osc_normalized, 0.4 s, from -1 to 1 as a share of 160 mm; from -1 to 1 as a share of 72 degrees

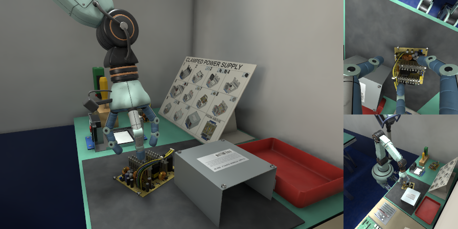R 363 -73 101, 8 -20 -98, 12 98 -19, 76, tips 0 -46 147, 40 23 146, -40 23 147. Base. Camera 247 -522 330, 39 87 -31, 91 -41 1

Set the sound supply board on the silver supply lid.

[0.231, 0.103, 0.043, -0.137, 0.045, 0.340, -0.07, 0.000, 0.000, 0.000, 0.000, 0.000, 0.000, 0.000, 0.000, 0.000, 0.000, 0.000, 0.000]
